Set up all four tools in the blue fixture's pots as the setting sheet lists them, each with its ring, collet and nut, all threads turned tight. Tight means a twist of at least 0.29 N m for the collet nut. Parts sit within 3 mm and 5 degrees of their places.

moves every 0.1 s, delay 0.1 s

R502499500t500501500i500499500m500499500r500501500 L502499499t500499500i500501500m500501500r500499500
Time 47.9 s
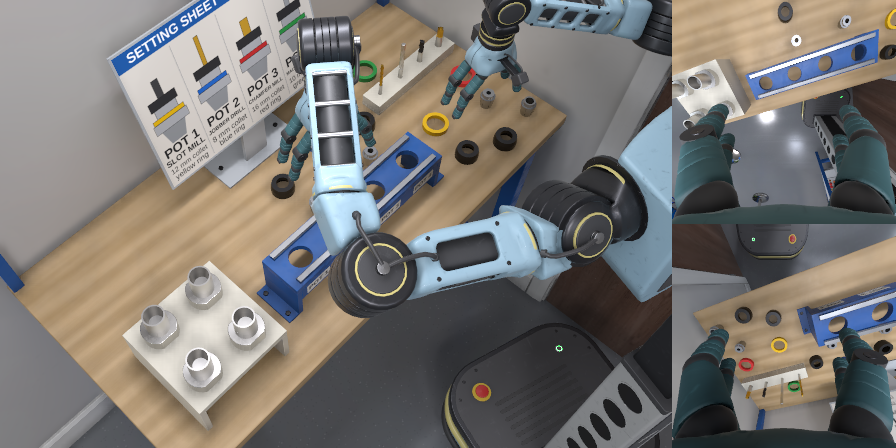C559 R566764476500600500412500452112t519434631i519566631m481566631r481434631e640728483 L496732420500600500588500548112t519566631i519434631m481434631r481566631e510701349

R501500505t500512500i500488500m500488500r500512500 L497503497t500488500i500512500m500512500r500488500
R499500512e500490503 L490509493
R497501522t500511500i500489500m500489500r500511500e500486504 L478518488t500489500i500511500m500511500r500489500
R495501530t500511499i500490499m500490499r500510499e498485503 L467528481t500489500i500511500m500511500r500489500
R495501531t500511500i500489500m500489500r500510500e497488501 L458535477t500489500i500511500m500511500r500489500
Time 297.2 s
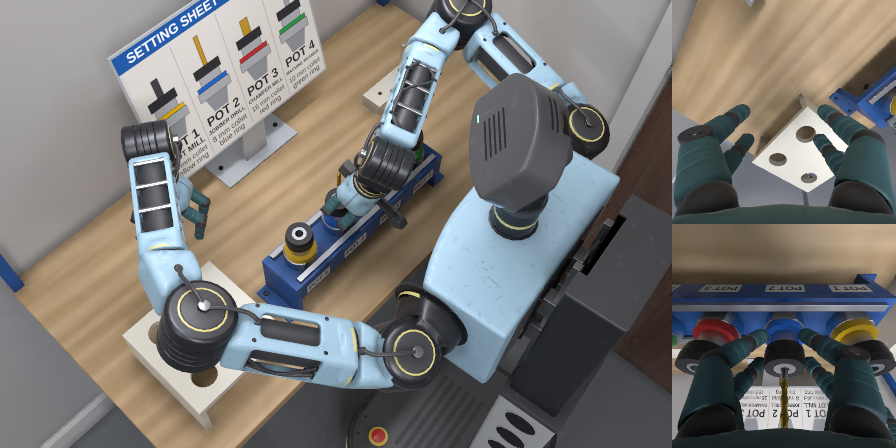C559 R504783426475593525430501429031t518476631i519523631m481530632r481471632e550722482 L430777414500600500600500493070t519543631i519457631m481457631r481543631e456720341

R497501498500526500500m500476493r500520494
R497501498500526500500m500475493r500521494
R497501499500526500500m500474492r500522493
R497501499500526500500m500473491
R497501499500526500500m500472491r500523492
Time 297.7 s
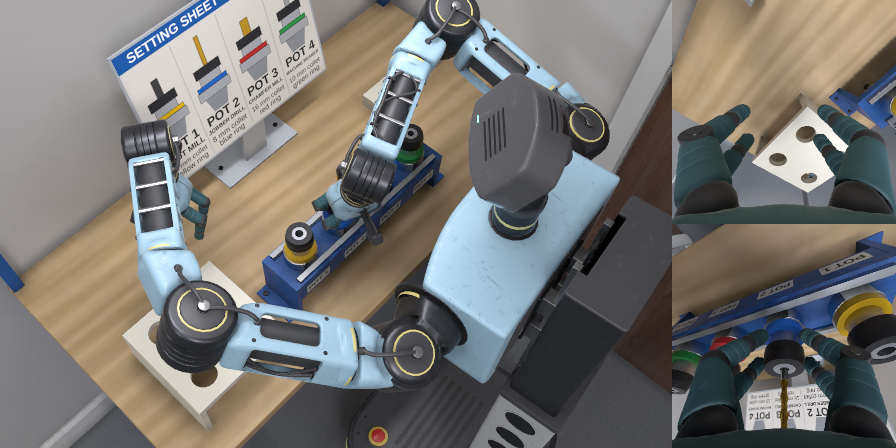C559 R502783425486593533409501459031t518476631i519524631m481529632r481471632e544721475 L430777414500600500600500493070t519543631i519457631m481457631r481543631e456720341

R497501500500526500500m500471490r500524492
R497500500500526501500m500471490r500525492
R497500501500526501500m500470489r500526491
R497500501500526500500m500469489r500527491e493500490 L502499500
R497500501500526500500m500468488r500528490
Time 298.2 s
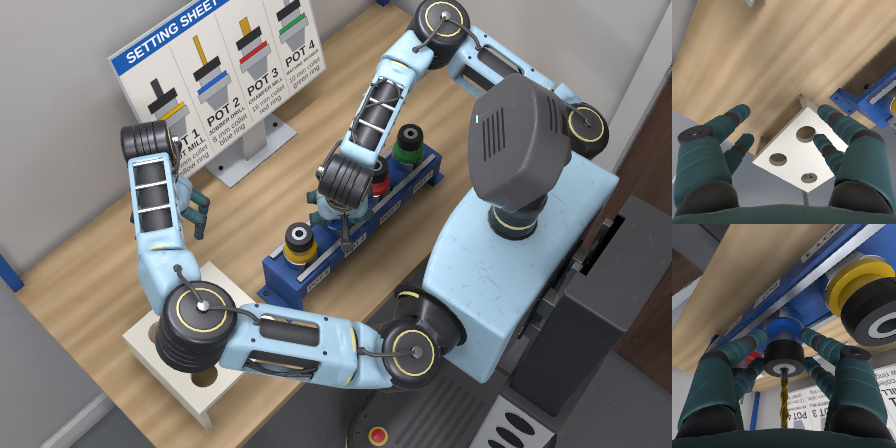C559 R501784425498593536400500493031t518476631i519524631m481529632r481471632e540722471 L430777414500600500600500493070t519543631i519457631m481457631r481543631e456720341

R497500502500526500500m500467488r500529490
R497501502500526500500m500467487r500530489e496497492
R497501502499526500500m500466486r500531489e498491491
R497500503500526501500m500465486
R497500503500526501500m500464485r500532488
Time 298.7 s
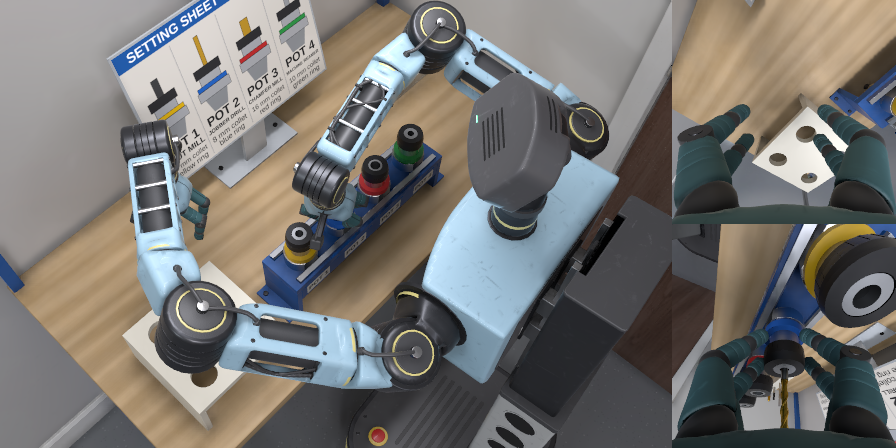C559 R499784425511593534404501529031t518476631i519524631m481529632r481471632e538721467 L430777414500600500600500493070t519543631i519457631m481457631r481543631e456720341

R497500503500526501500m500463485r500533488
R498500504499526500500m500463484r500534487
R498500504499526500500m500462483r500535486
R498501504500526500500m500461483r500536486
R498501504500526500500m500461482r500536485
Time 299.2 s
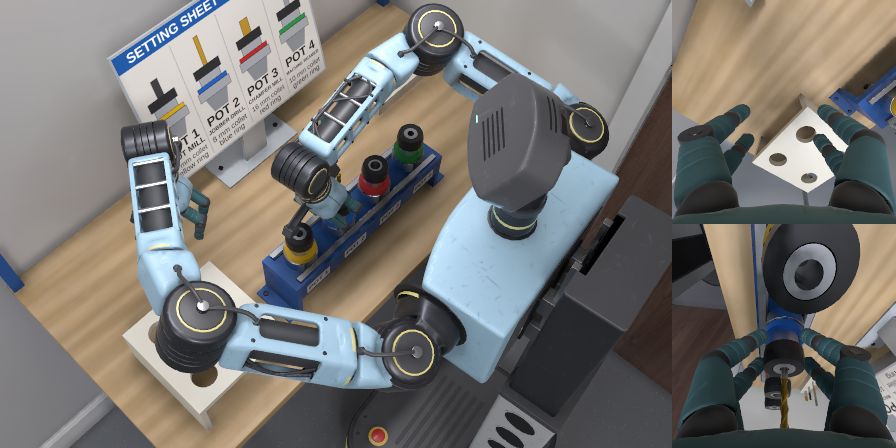C559 R497784426523593528421501561031t518476631i519524631m481528632r481471632e537721466 L430777414500600500600500493070t519543631i519457631m481457631r481543631e456720341

R499501505500526501500m500460482r500537485
R499500505500526501500r500538484e501500502
R499500505500527501500m500459481r500539483
R500500505500527500500r500540483
R500501506500527500500m500458481r500540482
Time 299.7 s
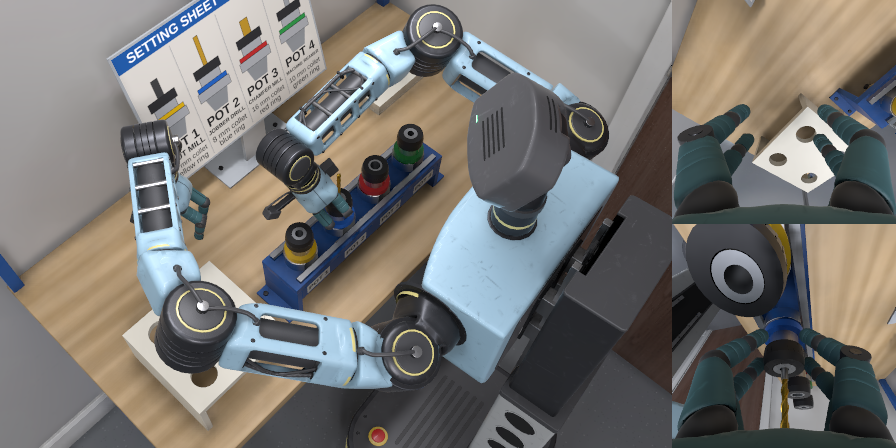C559 R496784427531593519447500585031t518476631i519524631m481528632r481471632e537721466 L430777414500600500600500493070t519543631i519457631m481457631r481543631e456720341

R501501505500526500500r500541482
R501501505500526500500r500542481
R501501505500526501500
R501501505500522501500
R501501504500517501500
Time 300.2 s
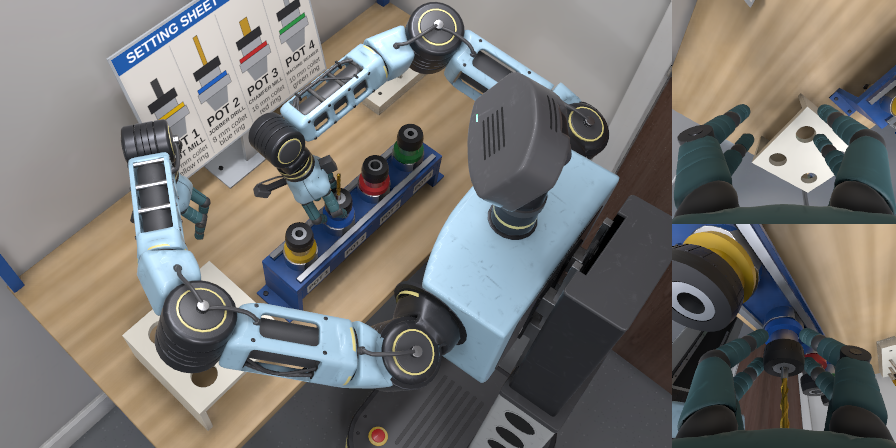C559 R496783429535593508479500598031t518476631i519524631m481528632r481471632e538722468 L430777414500600500600500493070t519543631i519457631m481457631r481543631e456720341

R501501503499513500500
R501500499500498500500
R502500499
hold
hold
